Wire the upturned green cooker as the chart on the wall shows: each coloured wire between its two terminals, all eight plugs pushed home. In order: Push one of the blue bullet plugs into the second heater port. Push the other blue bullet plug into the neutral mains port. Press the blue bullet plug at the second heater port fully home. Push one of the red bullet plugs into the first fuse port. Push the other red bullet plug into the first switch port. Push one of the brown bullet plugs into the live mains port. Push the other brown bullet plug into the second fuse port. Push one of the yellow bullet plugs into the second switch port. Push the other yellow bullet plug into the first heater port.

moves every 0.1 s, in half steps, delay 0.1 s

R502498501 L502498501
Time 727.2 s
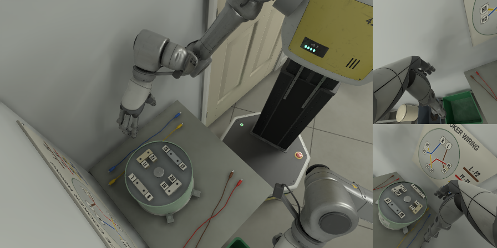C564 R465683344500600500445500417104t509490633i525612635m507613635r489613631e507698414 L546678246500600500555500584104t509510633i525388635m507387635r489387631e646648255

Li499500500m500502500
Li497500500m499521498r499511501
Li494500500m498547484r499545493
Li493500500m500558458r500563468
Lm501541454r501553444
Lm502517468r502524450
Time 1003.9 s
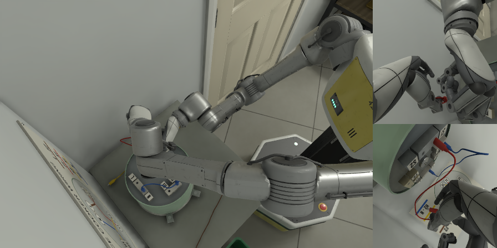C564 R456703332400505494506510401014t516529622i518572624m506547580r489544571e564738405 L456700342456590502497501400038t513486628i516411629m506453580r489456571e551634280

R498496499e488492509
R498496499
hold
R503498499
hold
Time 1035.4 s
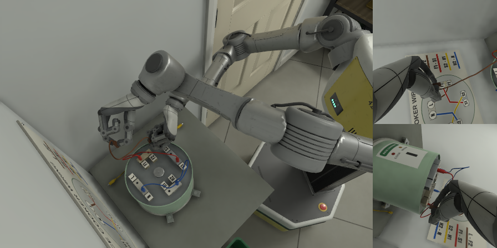C564 R464721340415538464538496407000t518542621i519562622m507548568r489547560e553715445 L452662313485559420598500481000t518461622i519439624m507451567r489453561e556616296

R503498497t504534479 Lt499497499m500501503
Rt504534479 Lt499496499m500500503r500501502
Rt504534479 Lt499496499m500500502
R503498497t504534479 L505498498t499496499
Rt504534479 L506498496t499496499
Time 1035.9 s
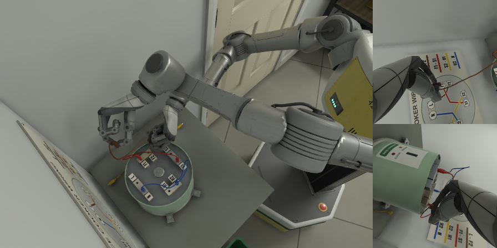C564 R464721339415538464538496407000t518542621i519562622m507548568r489547560e553716445 L452662313485559420598500481000t518461622i519438624m507452572r489455564e556615296

R503498497t503534479 Lt499496499
Rt503534479 Lt499496499
Rt503534479 Lt499497498
Rt503534479 Lt499497498
R502496494t503534479 L513500505t499497499
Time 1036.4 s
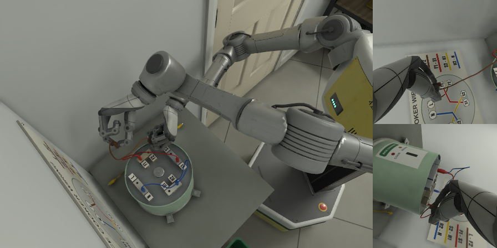C564 R464721339415538464538496407000t518542621i519562622m507548568r489547560e553716445 L453662313485559420598500481000t518461622i519438624m507452572r489455564e556615296

R498494487t503534479 L528502517t499496499
R497494480t503534479 L542504526t499496499
R498494476t503534479 L549504530t499496499i501504498
R496496477t504534480i508467475 L547504530t499495498i501505497
R495498479t504534480 L543506528t499495498m500500499r500499499
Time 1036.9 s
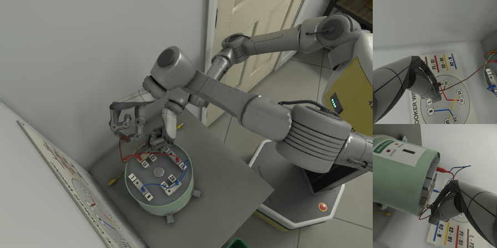C564 R463720335415538464538496407000t518542621i519562622m507548568r489547560e551716440 L461663319484558420598500481000t518461622i519438624m507452572r489455564e559611295

R498500482t504534480 L534504523t499494498i501506497m500500498r500499498e506492513
R500498487t505534479 L524502515t499494498m500500497
R500498494t505534479 L514500507t499495498i501505498r500499498
Rt505534479 L508498501t498497499i500503499r499500500
Rt504534480 Lt498497499m500500502r500500501
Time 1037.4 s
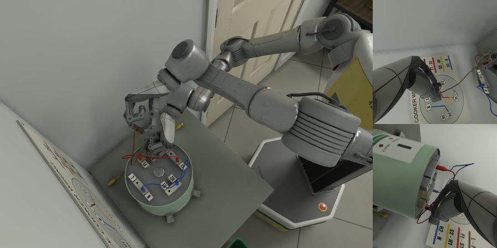C564 R461720332415538464538496407000t518542621i519562622m507548568r489547560e550716438 L467664324485558420598500481000t518461622i519439624m507452569r489454561e560608297

Rt504534480 Lt498497499r500501502
Rt505534480 Lt499496499
Rt505534479 Lt499496499m500500502r500501501
R503500499t505534479 Lt499496499r500500501
R503502499t504534480 Lt499496499
R503504499t504534480 Lt499496499
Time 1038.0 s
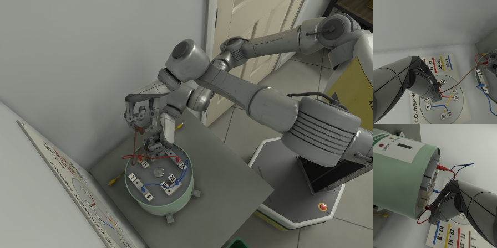C564 R461721332415538464538496407000t518542621i519562622m507548568r489547560e550716438 L467664324485559420598500481000t518461622i519438624m507452572r489455564e560608297

R503506499t504534480 Lt499497499
R503506497t504534480 Lt499497499
R503506497t505534479i508467475 Lt499496499
R503508497t505534479 Lt499496499
R503510497t505534479 Lt499496499
